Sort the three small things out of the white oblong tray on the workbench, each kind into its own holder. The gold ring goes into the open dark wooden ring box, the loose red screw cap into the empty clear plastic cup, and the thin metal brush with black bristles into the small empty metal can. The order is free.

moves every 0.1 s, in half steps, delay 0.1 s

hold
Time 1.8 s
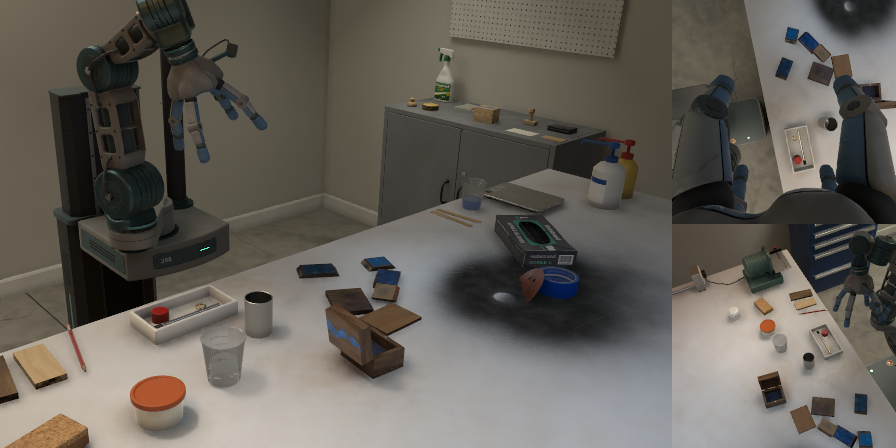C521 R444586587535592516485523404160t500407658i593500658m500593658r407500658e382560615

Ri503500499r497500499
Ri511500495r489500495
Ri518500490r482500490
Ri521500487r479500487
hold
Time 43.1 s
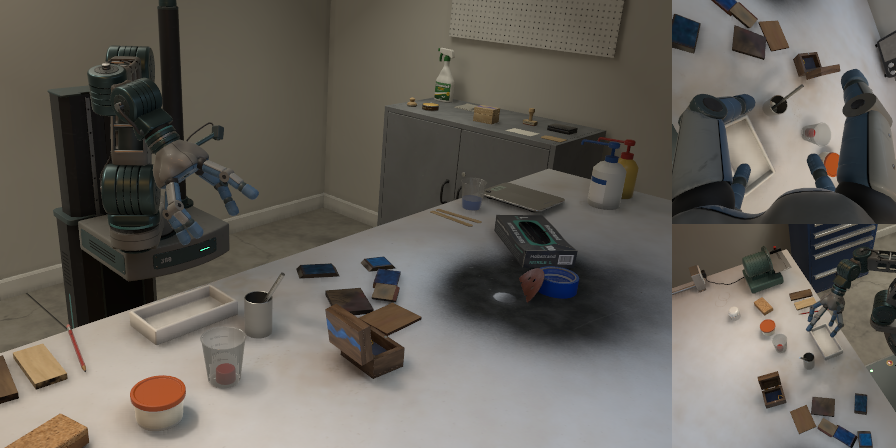C521 R447618552557579477463500407106t500438658i602500654m500562658r414500655e390562630

done
